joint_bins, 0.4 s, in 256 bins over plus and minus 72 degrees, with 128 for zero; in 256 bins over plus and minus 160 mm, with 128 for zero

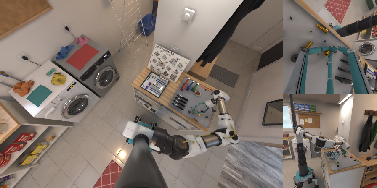R joints 62 62 -71 73 109 -107 -70, 418 -449 33, -51 39 -77, 23 92 32, 5, tips 0 -11 199, 4 2 198, -9 7 199. Torso joints 422. Base. Camera 38 9 1061, 33 14 -93, 37 -93 -1

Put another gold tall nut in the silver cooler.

124 157 124 191 92 166 161 0 128 129 128 127 128 128 128 127 128 127 128 128 128
